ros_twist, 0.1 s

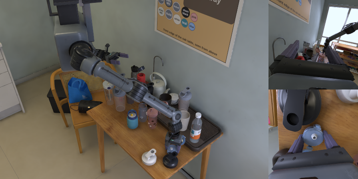R 521 -450 18, 0 0 -100, -84 55 0, 67. L 312 147 353, 70 -70 17, -71 -71 0, 94. Base. Camera 87 -1533 1410, 14 77 -62, 98 -19 -2

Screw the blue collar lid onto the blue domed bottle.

right_twist: {linear: {x: 0.000, y: 0.000, z: 0.060}, angular: {x: 0.00, y: 0.00, z: 0.00}}
right_gripper: {position: 0.057}
left_twist: {linear: {x: 0.000, y: 0.000, z: 0.000}, angular: {x: 0.00, y: 0.00, z: 0.00}}
left_gripper: {position: 0.094}
cmd_vel: {linear: {x: 0.000, y: 0.000}, angular: {z: 0.00}}
